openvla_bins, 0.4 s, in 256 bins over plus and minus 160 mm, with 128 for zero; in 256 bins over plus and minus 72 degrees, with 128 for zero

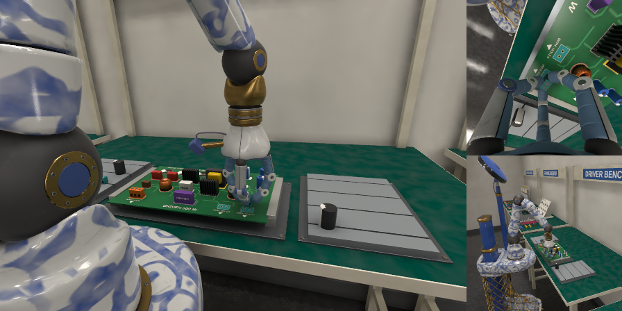R 27 83 482, 3 94 33, 27 -33 90, 13, tips 0 -9 143, 16 6 145, -16 6 145. Base. Camera 299, -4 -94 -33

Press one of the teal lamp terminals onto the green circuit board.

128 130 129 125 128 128 0 128 128 128 128 128 128 128 128 128 128 128 128
